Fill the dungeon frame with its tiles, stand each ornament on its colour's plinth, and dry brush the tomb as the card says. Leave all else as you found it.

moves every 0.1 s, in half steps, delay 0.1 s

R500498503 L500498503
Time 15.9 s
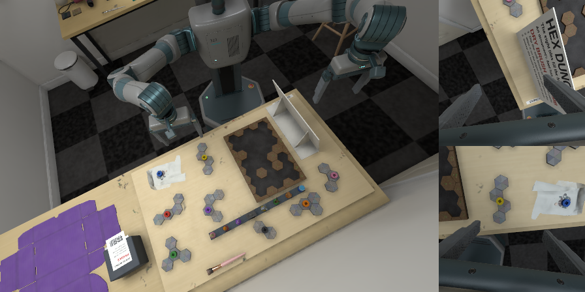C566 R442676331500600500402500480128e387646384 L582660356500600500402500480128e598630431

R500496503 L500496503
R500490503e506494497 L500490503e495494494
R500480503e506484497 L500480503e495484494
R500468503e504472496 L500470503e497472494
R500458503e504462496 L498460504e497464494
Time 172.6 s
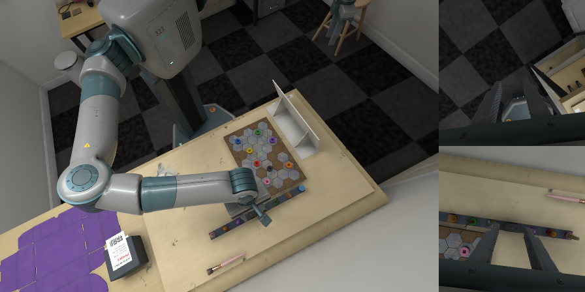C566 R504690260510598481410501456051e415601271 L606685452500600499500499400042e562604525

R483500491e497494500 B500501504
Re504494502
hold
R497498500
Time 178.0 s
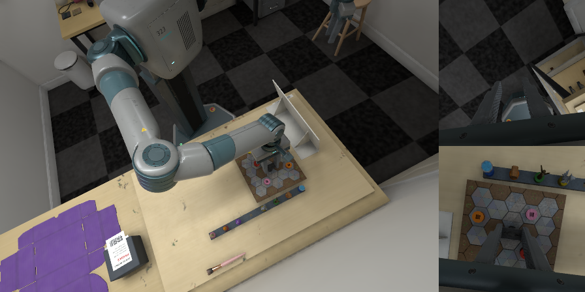C566 R526705306508598481409500459039e450607283 L606685454500600499501499400042e561605527

R497500500500500500514
R497500500500500500509
hold
hold
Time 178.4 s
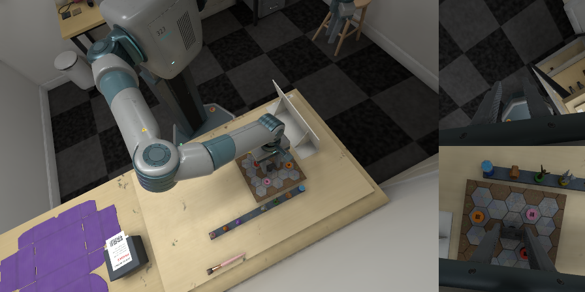C566 R526705306508598481409500459048e450607283 L606686454500600499501499400042e561605527

R497494500
R499480499
R499464496
R508454482
R517454462
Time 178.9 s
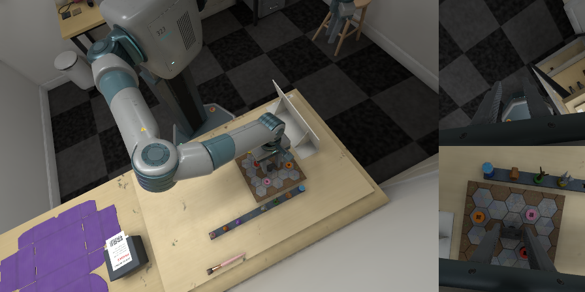C566 R526703305508598481409500459048e449606282 L606685454500600499501499400042e561605527

R539468428500498500500e507492504
R556484399500498500488e517506509
R562500387500496500500e526518514
R554510397
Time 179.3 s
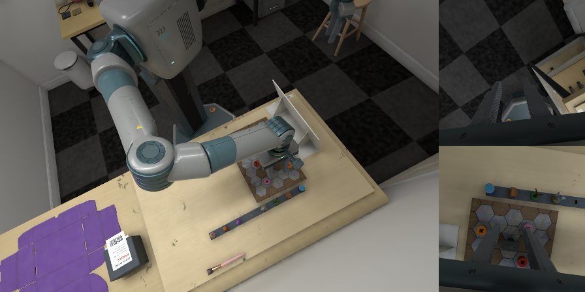C566 R532697295508598481409500458039e449604283 L606685454500600499501499400042e561605527

R541522421
R527536444
R517548468
R509556480
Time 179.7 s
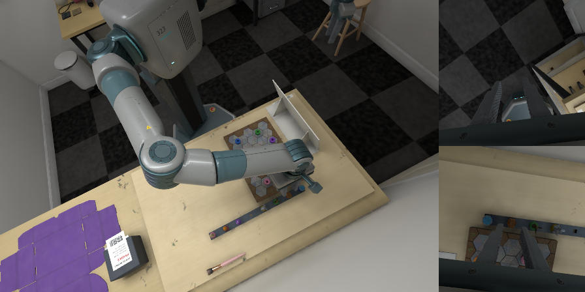C566 R540701281508598482410500457036e453608285 L606686454500600499501499400042e561605527

R503554492
R499548496
R499530499
hold
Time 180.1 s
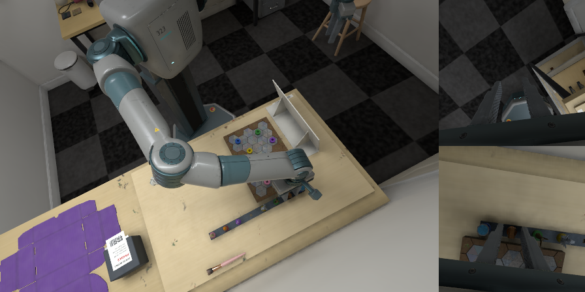C566 R542710278508598482410500457036e456615286 L606685454500600499501499400042e561605527

hold
hold
R497498500500498500464
R496498498
hold
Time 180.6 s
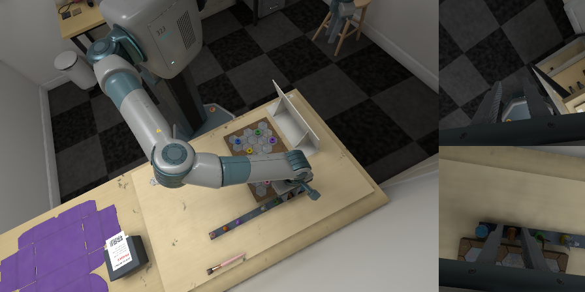C566 R542712278509598481410500457036e456616286 L606685454500600499501499400042e561605527

hold
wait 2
R496494501
R496478501
R497458503
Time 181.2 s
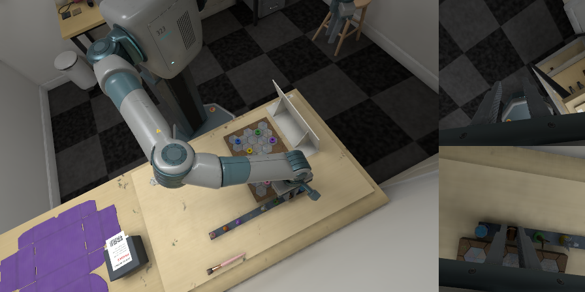C566 R542712278509598481410500456020e456616286 L606685454500600499501499400042e561605527

R498436513
R500424530500502500500
R505432564
R510450595500502500500
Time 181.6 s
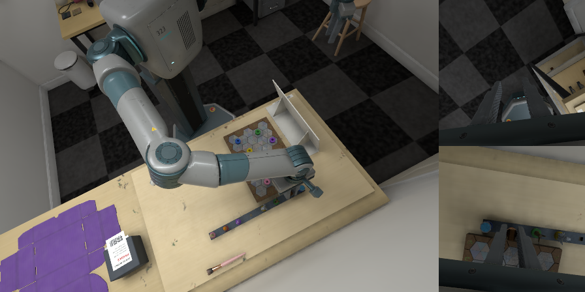C566 R542703280509598481410500457020e455611285 L606685454500600499501499400042e561605527

R512472621500502500500
R513490625e546484534
R511506608501502499500
R506522582
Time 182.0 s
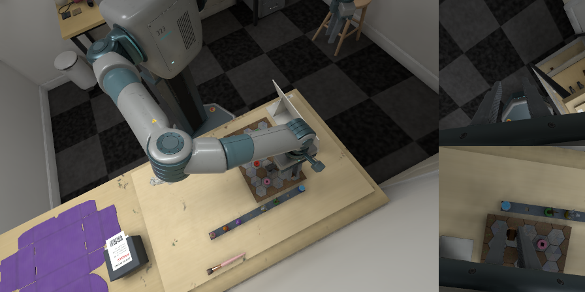C566 R544697297509598481409500458020e459605289 L606685454500600499501499400042e561605527

R501532548503502500500
R498534521
R498524504
hold
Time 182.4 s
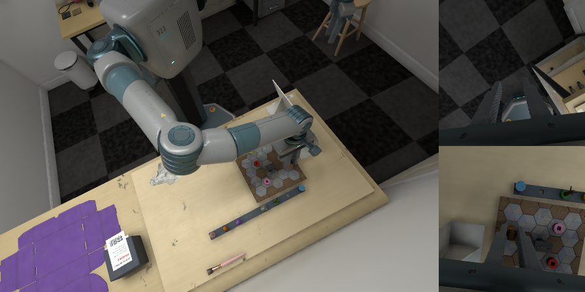C566 R545701308508598481409500459020e464607292 L606685454500600499501499400042e561604527

R497502500499500499500
hold
hold
hold
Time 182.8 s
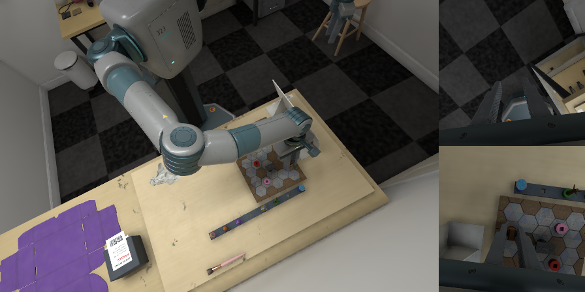C566 R545703308509598481409500459020e464608292 L606685454500600499501499400042e561604527

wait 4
R497502500
R497506500
R497510500
R497514500500502500500
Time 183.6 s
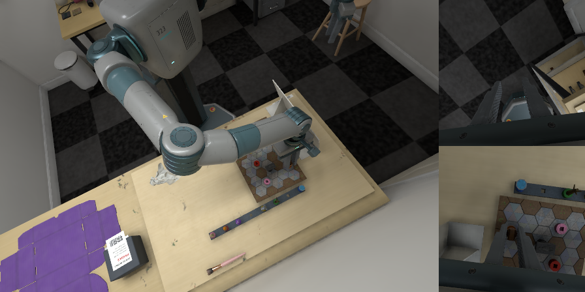C566 R545704308509598481409500459020e464608292 L606685454500600499501499400042e561604527

R497516500
R497518500
hold
R497506500
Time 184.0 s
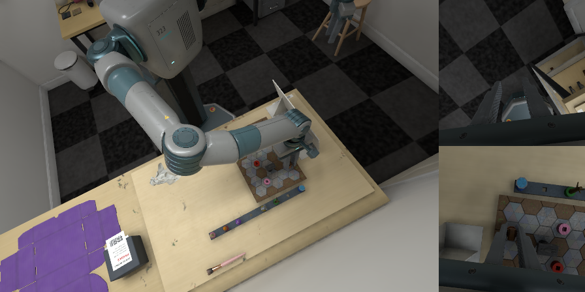C566 R545706308508598481409500460020e464610293 L606685454500600499501499400042e561604527

hold
hold
R497500500500500500514
R497500500500500500511
